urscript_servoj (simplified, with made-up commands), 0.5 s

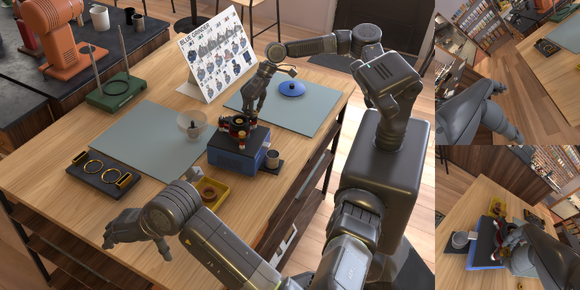R joints 118 66 -119 99 125 -56 -45, 458 -275 187, -1 -1 -100, 39 92 -1, 16, tips 14 31 124, 24 63 125, 6 63 125, -10 40 58, -21 40 53. L joints 11 109 18 93 106 -78 9, 399 487 408, 0 0 -100, -100 0 0, 96, tips 15 12 123, 21 -106 124, 4 -106 125, -13 -107 122, -28 -104 102. Torso joints 296. Base. Camera 27 858 1142, 34 -65 -68, -90 -44 -2
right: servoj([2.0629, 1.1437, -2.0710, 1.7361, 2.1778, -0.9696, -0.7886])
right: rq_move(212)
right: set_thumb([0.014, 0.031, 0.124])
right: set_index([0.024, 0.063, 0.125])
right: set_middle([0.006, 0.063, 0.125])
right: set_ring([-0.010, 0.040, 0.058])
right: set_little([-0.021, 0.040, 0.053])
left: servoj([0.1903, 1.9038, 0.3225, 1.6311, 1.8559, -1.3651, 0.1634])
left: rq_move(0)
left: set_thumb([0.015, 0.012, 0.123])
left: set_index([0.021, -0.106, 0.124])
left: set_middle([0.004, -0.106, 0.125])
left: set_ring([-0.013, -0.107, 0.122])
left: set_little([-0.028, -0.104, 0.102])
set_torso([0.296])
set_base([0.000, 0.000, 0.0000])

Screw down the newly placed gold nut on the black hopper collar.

right: servoj([2.1840, 1.2151, -2.1586, 2.0636, 1.3987, -0.8714, 0.5530])
right: rq_move(251)
right: set_thumb([0.018, 0.045, 0.120])
right: set_index([0.022, 0.052, 0.122])
right: set_middle([0.006, 0.054, 0.122])
right: set_ring([-0.010, 0.042, 0.056])
right: set_little([-0.021, 0.042, 0.051])
left: servoj([0.1930, 1.9015, 0.3207, 1.6342, 1.8531, -1.3656, 0.1650])
set_base([0.000, 0.000, -0.0004])
